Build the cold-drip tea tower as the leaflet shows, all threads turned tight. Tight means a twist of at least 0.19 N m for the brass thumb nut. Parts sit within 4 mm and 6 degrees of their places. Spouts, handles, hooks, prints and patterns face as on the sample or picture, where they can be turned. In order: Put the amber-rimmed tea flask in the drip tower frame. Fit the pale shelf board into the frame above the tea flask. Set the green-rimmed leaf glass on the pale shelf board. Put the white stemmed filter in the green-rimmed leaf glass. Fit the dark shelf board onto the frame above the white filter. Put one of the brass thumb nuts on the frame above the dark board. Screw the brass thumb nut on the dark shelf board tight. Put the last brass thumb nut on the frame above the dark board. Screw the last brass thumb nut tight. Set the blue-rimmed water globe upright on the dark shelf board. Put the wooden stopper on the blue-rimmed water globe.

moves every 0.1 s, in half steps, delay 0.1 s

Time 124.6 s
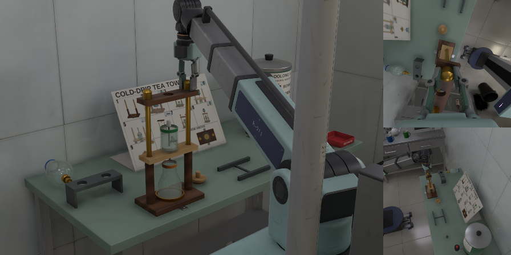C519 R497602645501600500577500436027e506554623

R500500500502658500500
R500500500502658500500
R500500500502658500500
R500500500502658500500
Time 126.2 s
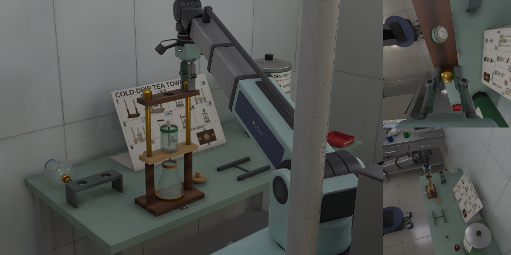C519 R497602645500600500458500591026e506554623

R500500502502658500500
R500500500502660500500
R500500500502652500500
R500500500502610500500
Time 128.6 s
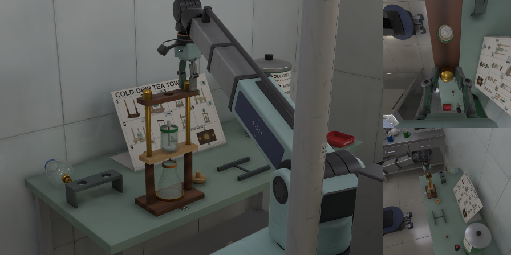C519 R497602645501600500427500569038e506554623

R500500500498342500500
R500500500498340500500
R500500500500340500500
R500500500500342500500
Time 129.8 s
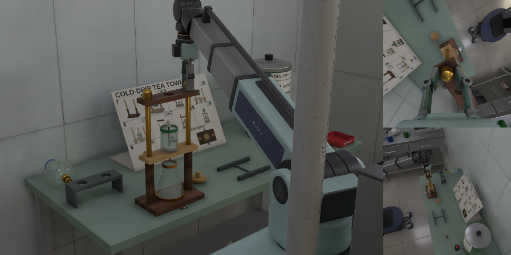C519 R497602645500600500536500407038e506554623

R500500500500342500500
R500500500498342500500
R500500500498342500500
R500500500500368500496
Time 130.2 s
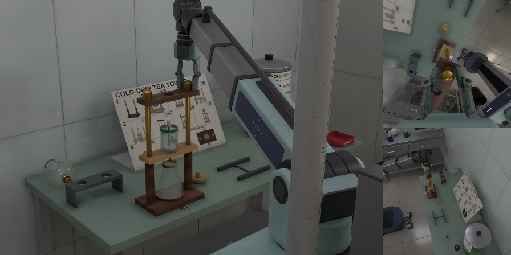C519 R497602645500600500595500470038e506554623

R500500500500416500500
R500500500500460500462
hold
hold
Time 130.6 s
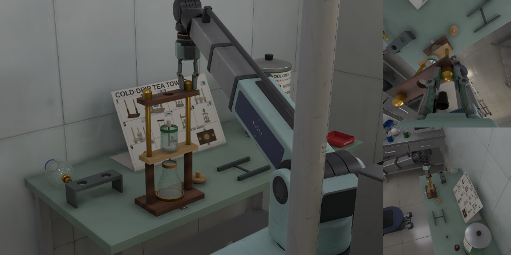C519 R497602645501600500599500517027e506554623

hold
R500500500500528500500
R500500500500574500500
R500500500500620500500
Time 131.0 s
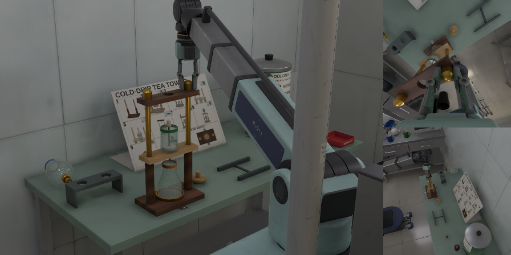C519 R497602645501600500599500511027e506554623

R500500500502644500500
R500500500502654500500
R500500500502658500500
R500500500502658500500
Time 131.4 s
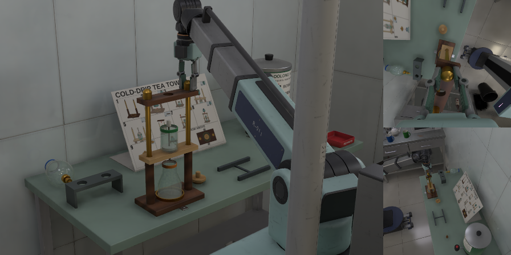C519 R497602645500600500577500437027e506554623

R500500500500658500500
R500500500502658500500
R500500500502658500500
R500500500502658500500
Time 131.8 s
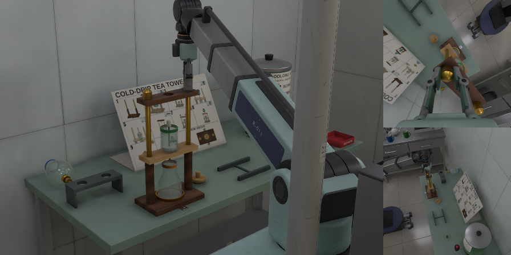C519 R497602645500600500499500400027e506554623

R500500500502658500500
R500500502502660500500
R500500502502660500500
R500500502502658498500
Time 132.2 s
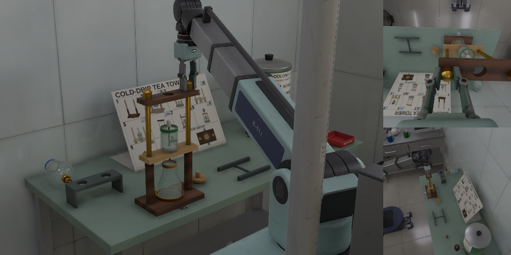C519 R497602644500600500421500439027e506554623

R500500502500658498500
R500500502500658498500
R500500502502658498500
R500500502502658498500
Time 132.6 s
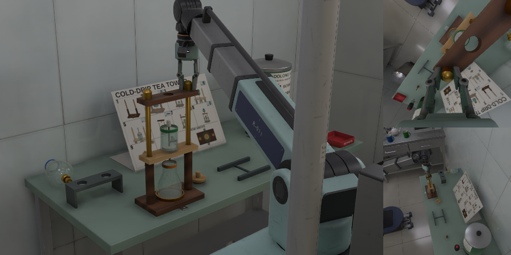C519 R497602644500600500403500524027e506554623

R500500502502658498500
R500500502500660500500
R500500502500660500500
R500500502502660500500
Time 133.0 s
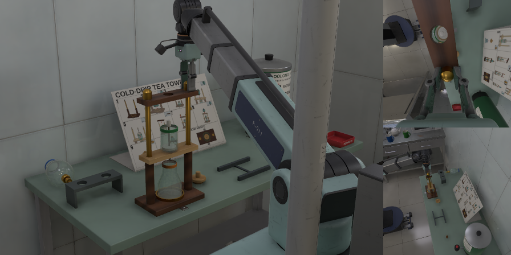C519 R497602645500600500458500591026e506554623

R500500502502658500500
R500500500502658500500
R500500500502660500500
R500500502500634500500
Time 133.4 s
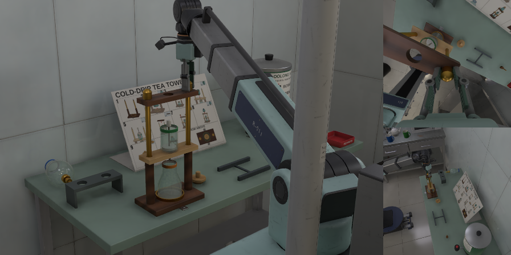C519 R497602645500600500545500589026e506554623

R502500500500586500500
hold
hold
hold
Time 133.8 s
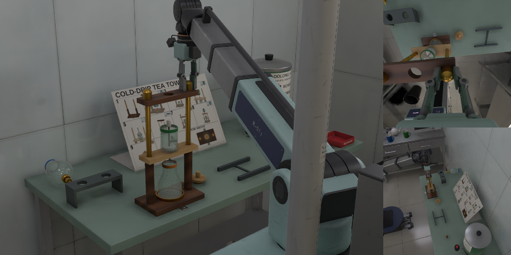C519 R497602645500600500580500560027e506554623

hold
R500500500500502500510
hold
hold
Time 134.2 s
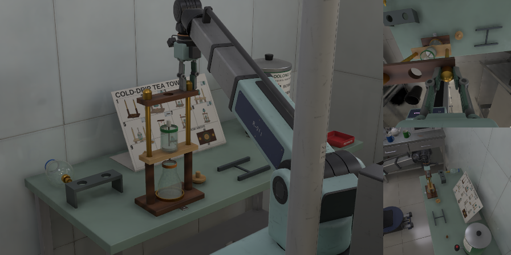C519 R497602645500600500581500559031e506554623

hold
R500496500
R500478500
R496458502500498500506
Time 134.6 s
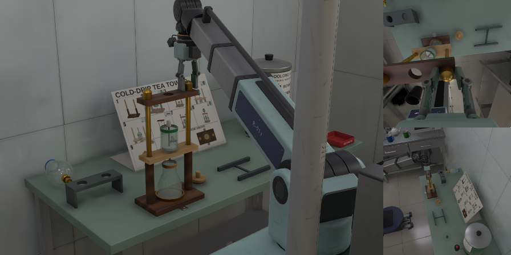C519 R497602645500600500581500558037e506554623

R473448507502482500500
R444452517502460500517
R410468525502434500500
R387486532504416502508
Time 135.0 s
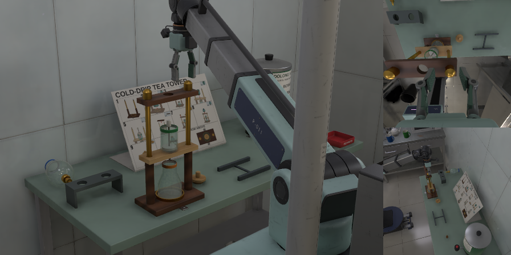C519 R492594646500600501573499568054e503548624

R373500535504406502500
R367510536506402501506
R367524536506402501500
R369538534506404501500
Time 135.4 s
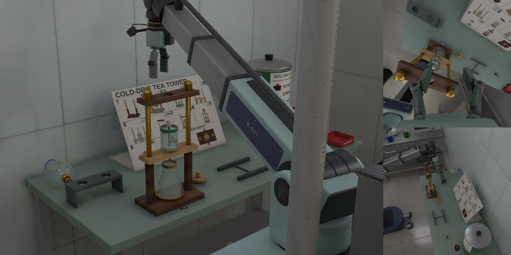C519 R471594652499600503529497596069e486546629

R375554531506408499500
R381566529506410499500
R388578526508414499500
R392584523508416499500
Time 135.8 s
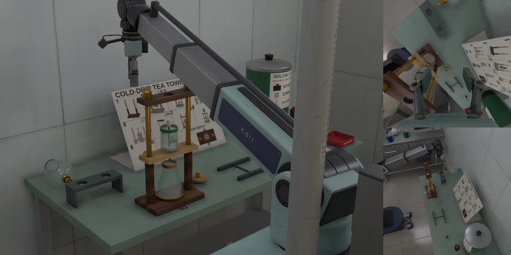C519 R451603657497600505476494597069e467553634

R394588523508418499500
R394590523508418497500
R396590523508420497500
R396590523508420497500
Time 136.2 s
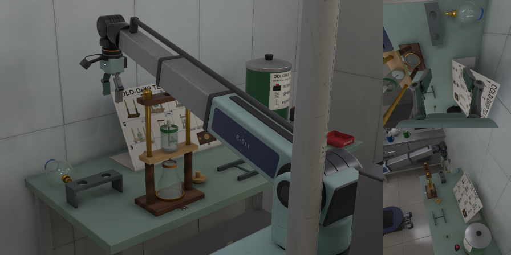C519 R433618661496600508435491575069e452565637

R396588523508420497500
R394588523510418497500
R394590523509418495500
R396588523509420495500
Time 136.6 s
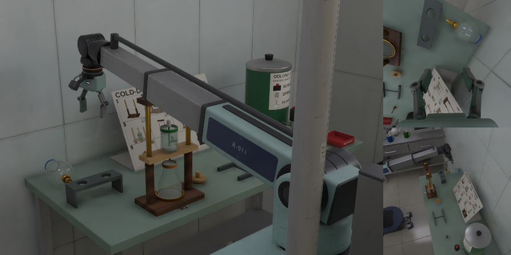C519 R416632665494599510408490538069e437578640

R396590523509420495500
R396590523509420495500
R394590521511420493500
R396590521511420493500
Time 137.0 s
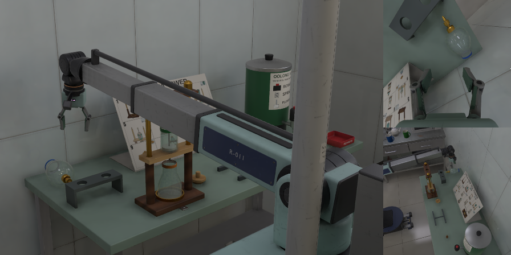C519 R398647669492599512401493492069e422591643

R398588522511422493500
R406586521509428495500
R427576517507446495500
R455566513504468498500
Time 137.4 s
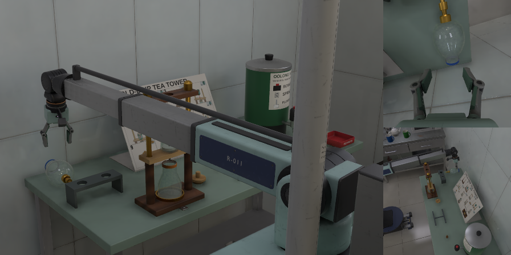C519 R382662672491599514413499451069e406605646

R479542507502484500500
R492522503
hold
hold
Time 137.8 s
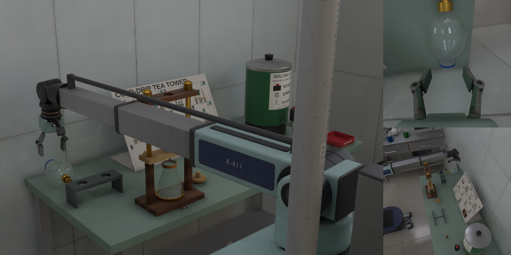C519 R378669674490598514419500442069e401612648

hold
R497518504
R493536507502502500500
R491556509
R491564511
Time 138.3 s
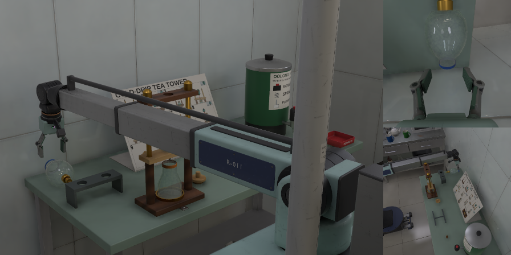C519 R377671674490598514418500442069e401615648

R493564511
R493558511
R495546507
R497532504
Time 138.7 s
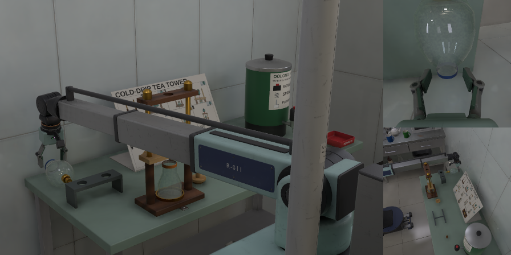C519 R376681676490598515418501443069e399624650

R498520502
hold
hold
R500500500500500500497
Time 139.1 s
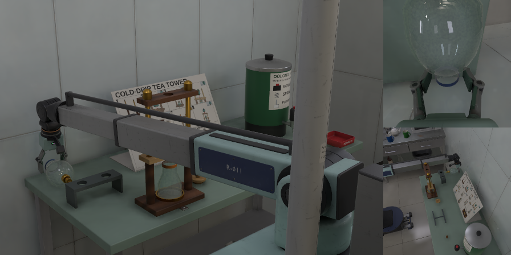C519 R376686676490598515418501443069e399628650

hold
R500500500500500500460
R500498500500500500460
R500498500500500500460
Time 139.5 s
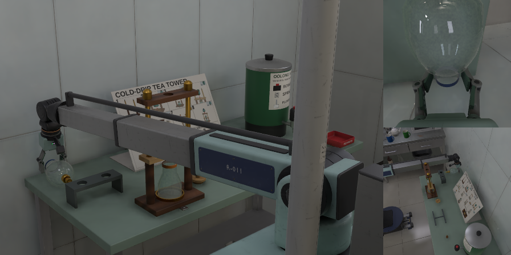C519 R376686676490598515418501443055e399628650

R500498500500500500490
R500498500500500500490
R500500500500500500490
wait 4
R504478498
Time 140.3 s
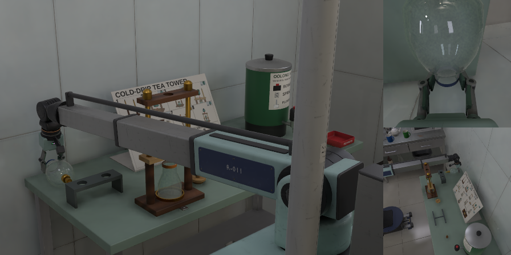C519 R376686677490598515418501443048e399628650

R509454495504502500500
R529424488514506500500
R548406478524510501500
R567396472533514504500
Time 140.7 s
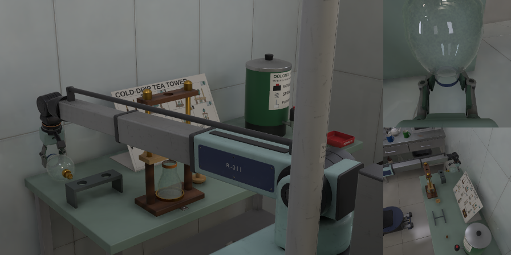C519 R378678676490598520417503444048e400623648

R579390466539516505500
R582390464541516505500
R584388464541516507500
R584388464541516507500
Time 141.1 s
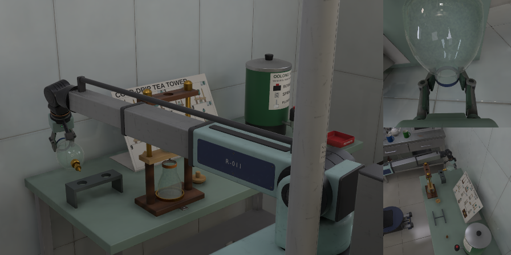C519 R390660670490591541412511453048e412610632

R584388464543516507500
R584388464543516507500
R582388462543516509500
R582388464544516511500
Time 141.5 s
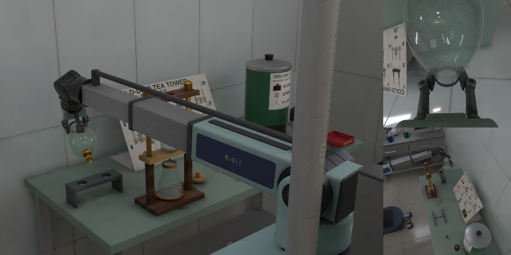C519 R403644665491580560409517463048e426600614

R584390464542514511500
R584388464542514511500
R586388461542512511500
R584386462544512511500
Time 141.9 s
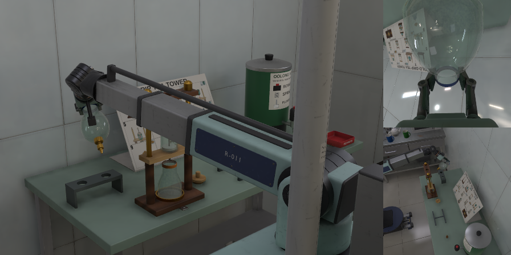C519 R418623658492560580404518477048e439593598

R584388462544512513500
R584388462544512513500
R582386462544510513500
R584386462544508513500
